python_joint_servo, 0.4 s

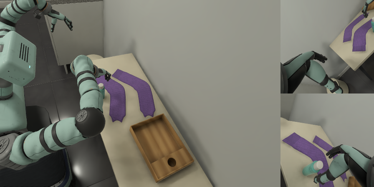R joints 138 47 -88 110 -121 82 -126, 515 42 953, 0 0 -100, 94 35 0, 67, tips 13 0 105, 18 79 105, 3 79 105. L joints -8 96 77 119 142 -122 76, 401 392 1046, 0 0 -100, -100 0 0, 81, tips 13 10 103, 18 -89 104, 3 -90 105. Torso joints 94. Base. Camera 352 -586 1690, 35 52 -78, 91 -40 14
right.servo_j([2.400, 0.819, -1.527, 1.913, -2.107, 1.427, -2.192])
right.gripper.move(0.067)
right.move_thumb(0.013, 0.000, 0.105)
right.move_index(0.018, 0.079, 0.105)
right.move_middle(0.003, 0.079, 0.105)
left.servo_j([-0.140, 1.667, 1.350, 2.077, 2.477, -2.128, 1.327])
left.gripper.move(0.081)
left.move_thumb(0.013, 0.010, 0.103)
left.move_index(0.018, -0.089, 0.104)
left.move_middle(0.003, -0.090, 0.105)
torso.move(0.094)
base.move(0.000, 0.000, 0.000)

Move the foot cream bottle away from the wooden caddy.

right.servo_j([2.341, 0.794, -1.563, 1.951, -2.192, 1.389, -2.105])
right.gripper.move(0.052)
right.move_thumb(0.013, 0.007, 0.105)
right.move_index(0.018, 0.071, 0.105)
right.move_middle(0.004, 0.071, 0.105)
base.move(0.000, 0.000, 0.001)
